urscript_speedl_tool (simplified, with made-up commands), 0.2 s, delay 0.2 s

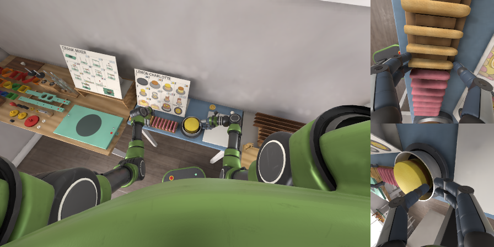R 131 850 374, -49 86 12, 83 51 -22, 9, tips 0 -15 145, 12 12 146, -12 12 146. L -268 907 448, 0 100 0, 28 0 96, 80, tips 0 50 146, 12 -48 146, -12 -48 146. Base. Camera 933, 0 91 42, 100 0 0

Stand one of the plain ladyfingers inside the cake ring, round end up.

right: speedl(in_tool([0.000, 0.000, 0.000, 0.00, 0.00, 0.00]), a=5)
right: rq_move(236)
right: set_thumb([0.000, 0.000, 0.000])
right: set_index([0.000, 0.000, 0.000])
right: set_middle([0.000, 0.000, 0.000])
left: speedl(in_tool([0.000, 0.000, 0.000, 0.00, 0.00, 0.00]), a=5)
left: rq_move(126)
left: set_thumb([0.000, 0.000, 0.000])
left: set_index([0.000, 0.000, 0.000])
left: set_middle([0.000, 0.000, 0.000])
set_base([0.000, 0.000, 0.00])
